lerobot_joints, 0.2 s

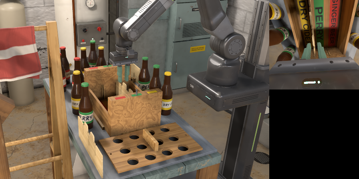R joints 3 39 93 0 48 -93, 525 -88 153, 0 0 -100, 100 0 0, 19. Torso joints 528. Base. Camera 1050 1099 741, -39 -81 -44, -90 43 3
{"j1.pos": 2.9, "j2.pos": 39.0, "j3.pos": 92.8, "j4.pos": 0.1, "j5.pos": 48.1, "j6.pos": -92.8, "grip.pos": 18, "t1.pos": 528.3, "forward.pos": 0.0, "left.pos": 0.0, "turn_left.pos": 0.0}

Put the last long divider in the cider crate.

{"j1.pos": 0.3, "j2.pos": 36.9, "j3.pos": 88.0, "j4.pos": 0.1, "j5.pos": 55.1, "j6.pos": -90.2, "grip.pos": 18, "t1.pos": 528.2, "forward.pos": 0.0, "left.pos": 0.0, "turn_left.pos": 0.0}
